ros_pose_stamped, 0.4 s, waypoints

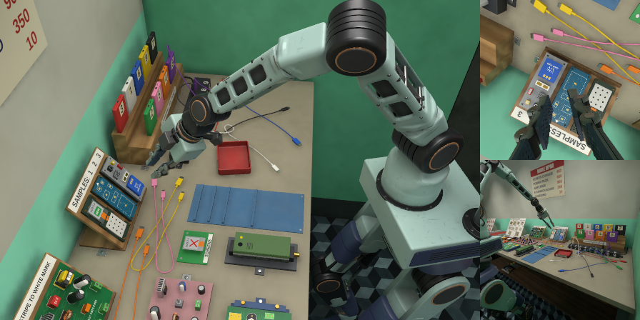R 606 -199 197, 49 -29 -82, -25 86 -45, 25. Base. Camera 547 647 1044, -13 -69 -71, -98 18 0
pose: {position: {x: 0.6061, y: -0.1994, z: 0.1973}, orientation: {x: -0.178, y: 0.938, z: -0.195, w: 0.224}}
gripper: {position: 0.0250}
base: {forward: 0.0000, left: 0.0000, turn_left: 0.000}

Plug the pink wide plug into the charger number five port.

pose: {position: {x: 0.6172, y: -0.2820, z: 0.1842}, orientation: {x: -0.406, y: 0.893, z: -0.187, w: 0.047}}
gripper: {position: 0.0279}
